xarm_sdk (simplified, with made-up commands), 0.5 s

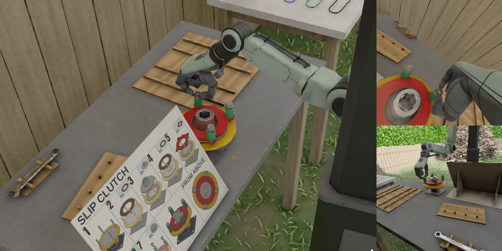R 224 552 140, 0 0 -100, 10 99 0, 9, tips 22 36 129, 24 76 131, 8 52 89, -13 48 79. Base. Camera -866 82 1149, 66 31 -69, 37 -93 -6
arm.set_servo_cartesian([224.4, 552.2, 140.2, -179.9, 0.1, 174.2])
arm.set_gripper_position(65)
arm.move_thumb(22.1, 36.2, 129.2)
arm.move_index(23.5, 75.7, 130.5)
arm.move_middle(7.7, 52.5, 89.1)
arm.move_ring(-13.3, 48.4, 79.4)
base.move(0.0, 0.0, 0.0)

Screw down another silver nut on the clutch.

arm.set_servo_cartesian([223.7, 554.5, 140.4, -180.0, 0.0, 210.3])
arm.set_gripper_position(51)
arm.move_thumb(22.6, 37.9, 127.5)
arm.move_index(24.5, 69.8, 129.4)
arm.move_middle(7.8, 52.5, 89.1)
arm.move_ring(-13.3, 48.4, 79.5)
base.move(0.1, 0.0, 0.0)
